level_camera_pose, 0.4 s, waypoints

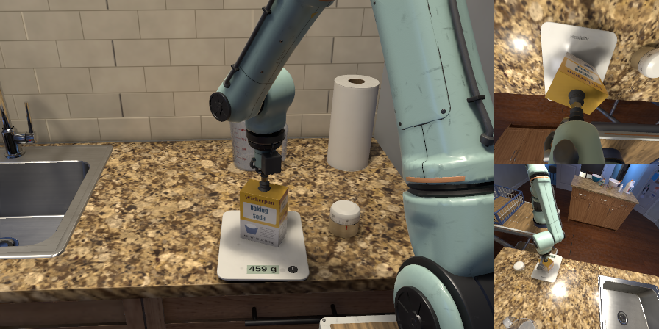R 32 460 757, 0 100 0, 94 0 35, 40. Camera 588, 0 47 88, 100 0 0
R508615439500600500594500535040

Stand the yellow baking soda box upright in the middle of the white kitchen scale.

R508610439506599512593490534040
